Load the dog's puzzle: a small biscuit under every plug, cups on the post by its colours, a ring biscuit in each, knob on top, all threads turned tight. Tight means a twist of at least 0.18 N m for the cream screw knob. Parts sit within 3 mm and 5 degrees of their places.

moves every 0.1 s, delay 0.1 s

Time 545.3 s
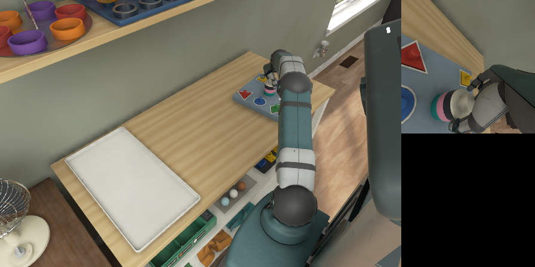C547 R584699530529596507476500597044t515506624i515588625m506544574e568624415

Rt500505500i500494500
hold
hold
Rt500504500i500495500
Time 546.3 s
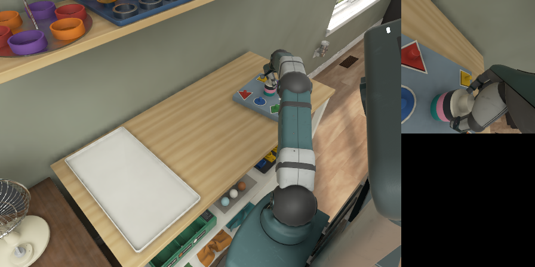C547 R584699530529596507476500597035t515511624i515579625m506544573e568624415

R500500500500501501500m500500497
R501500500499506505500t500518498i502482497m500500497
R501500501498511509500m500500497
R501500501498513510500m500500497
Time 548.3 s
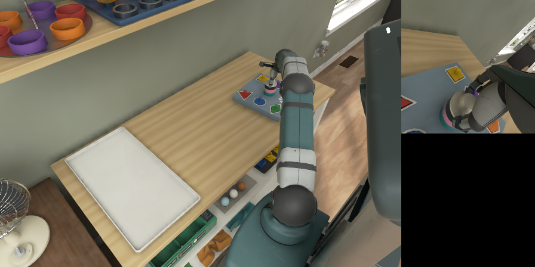C547 R584699530488599504533500595032t513513624i516576625m506545562e570625415

R503501499
R503501499500501501500
R504501499501505503500
R504501498502509506500
R504501498503510507500
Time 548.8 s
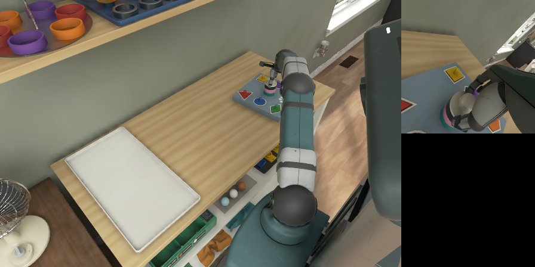C547 R584699530485599506537500593032t514513624i516576625m506545562e570625415

R504501498503509506500
R504501498501506504500
R504501499500503502500t509517498
hold
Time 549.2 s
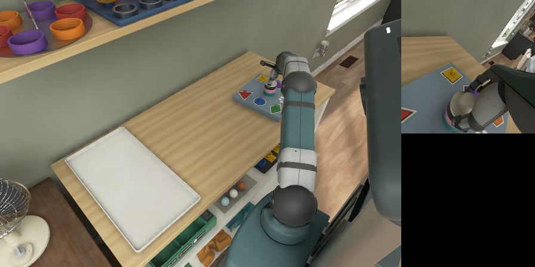C547 R584699530479597511546500589032t514513624i516576625m506545562e570623414

hold
R504501498502506504500
R504501498503509507500
R504501498502507505500
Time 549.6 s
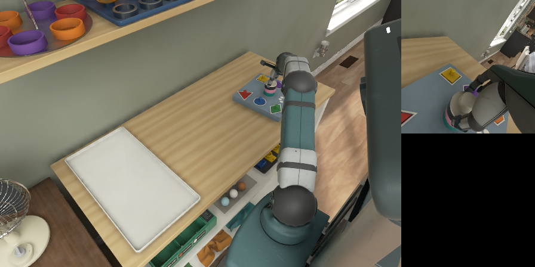C547 R584699530476596514550500587033t514513624i516577625m506545562e570622414

Rt510517498i499484497
hold
hold
R504501498502505504500
R505501497504509506500
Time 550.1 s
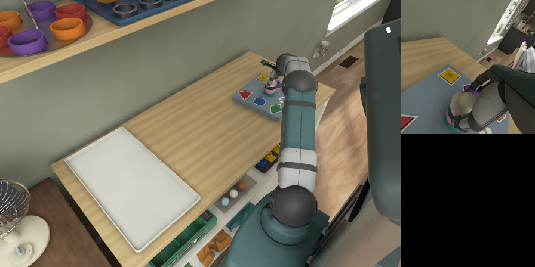C547 R584699530474595516553500585033t514513624i516577625m506545562e570621413

R505501498503507505500
hold
Rt499511498
hold
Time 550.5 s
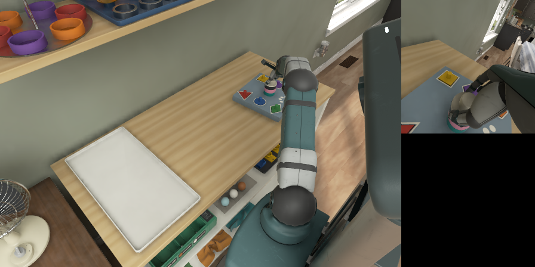C547 R583699530470593522559500581027t523518624i515577625m506545562e570620412

Rt497507499i500488498
R505500497t499503500i500496500
R505499497t501499500i500501500
Rt501497500i500503500
R504496498t500495500i499505500
R502486499t495483500i500516499m500499505
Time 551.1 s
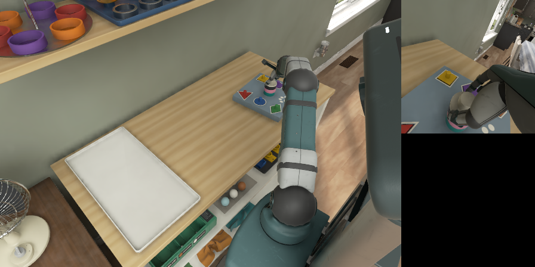C547 R584699530470593522559500580031t525516624i515579626m506545562e571619412

R501474500t492472498i500528497m500499506
R500461499i501522498m500501507
R500453496500498499500t495486498m500500506
R498456488498494495500i500501500m500500505
